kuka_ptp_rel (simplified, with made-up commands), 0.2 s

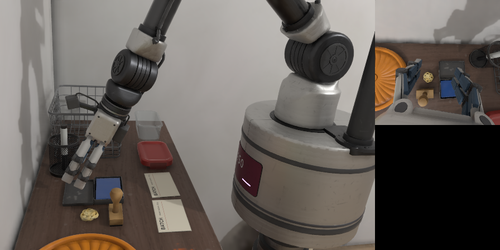R joints -3 43 115 75 -7 121, 560 1 112, 41 -9 -91, -23 -97 -1, 85. Torso joints 114. Camera 525 728 509, -25 -90 -36, -97 23 10

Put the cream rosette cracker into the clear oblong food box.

PTP_REL {A1 -0.55, A2 0.53, A3 -0.61, A4 4.02, A5 -0.34, A6 -3.22}
